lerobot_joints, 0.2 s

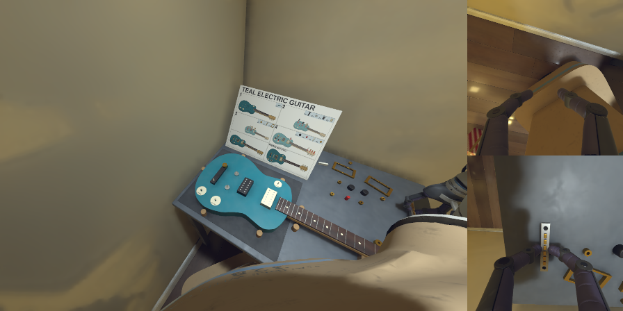R joints 69 104 -109 70 -52 18 22, 80 -722 788, 0 0 -100, 77 64 0, 9, tips 0 -13 146, 0 12 146. L joints 16 28 -120 52 0 -21 -97, 50 330 431, 0 0 -100, 84 -54 0, 40, tips 0 28 146, 0 -28 147. Torso joints 477. Base. Head -20 49. Camera 93 -29 1344, 62 -23 -75, -34 -94 0
{"right_j1.pos": 69.0, "right_j2.pos": 103.9, "right_j3.pos": -108.8, "right_j4.pos": 70.3, "right_j5.pos": -52.3, "right_j6.pos": 17.7, "right_j7.pos": 21.6, "right_grip.pos": 7, "right_thumb_x.pos": 0.0, "right_thumb_y.pos": -13.4, "right_thumb_z.pos": 145.9, "right_index_x.pos": 0.0, "right_index_y.pos": 12.0, "right_index_z.pos": 145.8, "left_j1.pos": 16.5, "left_j2.pos": 27.8, "left_j3.pos": -120.2, "left_j4.pos": 52.5, "left_j5.pos": 0.4, "left_j6.pos": -21.1, "left_j7.pos": -96.5, "left_grip.pos": 32, "left_thumb_x.pos": 0.0, "left_thumb_y.pos": 28.4, "left_thumb_z.pos": 146.0, "left_index_x.pos": 0.0, "left_index_y.pos": -27.9, "left_index_z.pos": 146.5, "t1.pos": 477.0, "forward.pos": 0.0, "left.pos": 0.0, "turn_left.pos": 0.0, "pan.pos": -20.1, "tilt.pos": 48.6}

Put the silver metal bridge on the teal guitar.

{"right_j1.pos": 67.6, "right_j2.pos": 106.7, "right_j3.pos": -101.2, "right_j4.pos": 75.9, "right_j5.pos": -58.0, "right_j6.pos": 14.9, "right_j7.pos": 17.2, "right_grip.pos": 0, "right_thumb_x.pos": 0.0, "right_thumb_y.pos": -2.8, "right_thumb_z.pos": 141.8, "right_index_x.pos": 0.0, "right_index_y.pos": -2.8, "right_index_z.pos": 139.4, "left_j1.pos": 16.5, "left_j2.pos": 27.8, "left_j3.pos": -120.2, "left_j4.pos": 52.4, "left_j5.pos": 0.5, "left_j6.pos": -21.0, "left_j7.pos": -96.5, "left_grip.pos": 32, "left_thumb_x.pos": 0.0, "left_thumb_y.pos": 28.4, "left_thumb_z.pos": 146.0, "left_index_x.pos": 0.0, "left_index_y.pos": -28.3, "left_index_z.pos": 146.3, "t1.pos": 477.0, "forward.pos": -0.1, "left.pos": 0.0, "turn_left.pos": 0.0, "pan.pos": -20.1, "tilt.pos": 48.6}
